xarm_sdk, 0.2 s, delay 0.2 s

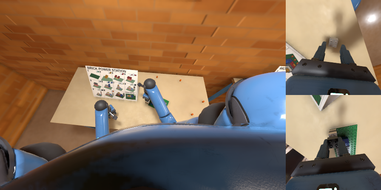R 396 -124 847, 0 0 -100, 75 -66 0, 30. L 339 195 797, 0 0 -100, -48 88 0, 47. Base. Camera 91 -13 1582, 42 -9 -90, -22 -98 0
right.set_servo_cartesian([396.4, -124.1, 847.2, 179.9, -0.1, 48.8])
right.set_gripper_position(275)
left.set_servo_cartesian([339.0, 195.0, 796.7, -179.8, 0.2, -151.2])
left.set_gripper_position(420)
base.move(0.0, 0.0, 0.0)

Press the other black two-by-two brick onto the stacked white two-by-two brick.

right.set_servo_cartesian([396.1, -123.9, 831.6, 179.9, -0.1, 49.2])
right.set_gripper_position(10)
left.set_servo_cartesian([339.0, 194.9, 796.7, -179.8, 0.2, -151.2])
base.move(0.1, 0.1, 0.0)
